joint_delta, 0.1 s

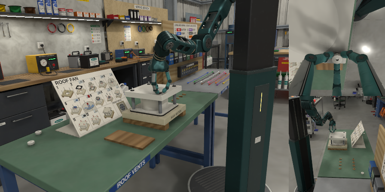R joints -104 37 67 -41 -109 -88, 30 482 989, -1 1 -100, -100 -1 1, 23, tips 0 -19 152, 17 10 152, -17 10 152. Torso joints 812. Base. Camera -839 1011 1233, 86 -44 -26, -47 -88 -6

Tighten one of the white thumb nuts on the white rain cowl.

R502529449507463572490t500499500i500500501m500500501 B500500500
